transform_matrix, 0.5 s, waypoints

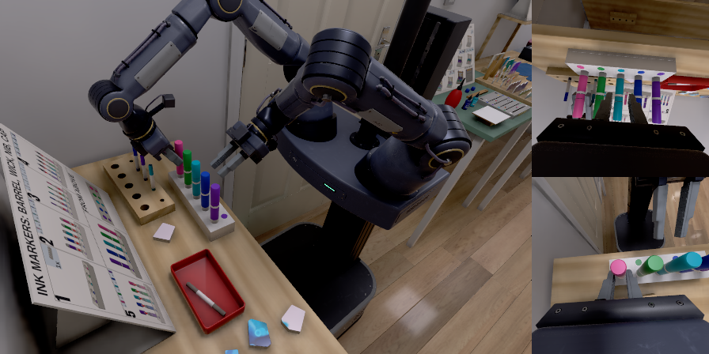R 475 -219 101, -55 4 -83, 7 100 0, 19. L 406 -121 109, 82 -5 -58, 6 100 0, 28. Base. Camera 760 401 631, -54 -54 -65, -77 62 12
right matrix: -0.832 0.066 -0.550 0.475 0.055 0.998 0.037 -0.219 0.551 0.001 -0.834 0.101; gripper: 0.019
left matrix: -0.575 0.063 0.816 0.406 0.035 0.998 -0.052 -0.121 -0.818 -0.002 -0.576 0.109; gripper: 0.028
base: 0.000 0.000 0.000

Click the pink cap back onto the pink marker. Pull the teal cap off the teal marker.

right matrix: -0.836 0.066 -0.544 0.475 0.056 0.998 0.034 -0.220 0.545 -0.002 -0.838 0.101; gripper: 0.034
